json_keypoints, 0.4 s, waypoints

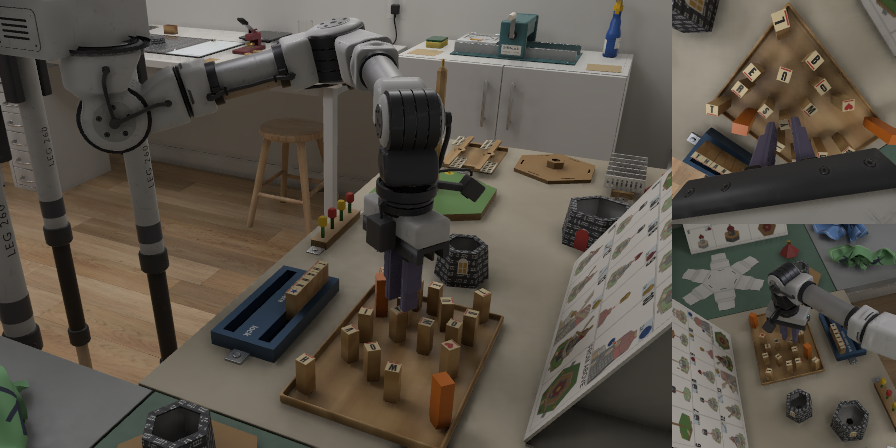R 747 -61 70, 0 0 -100, 85 -53 0, 21. Camera 987 -705 495, -41 80 -43, 89 46 0
{"arm": {"points": [746.2, -61.6, 189.7, 729.4, -50.7, 69.7, 764.1, -72.2, 69.8]}}

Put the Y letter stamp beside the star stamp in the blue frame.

{"arm": {"points": [747.2, -61.7, 167.1, 730.4, -50.8, 47.1, 765.1, -72.3, 47.2]}}
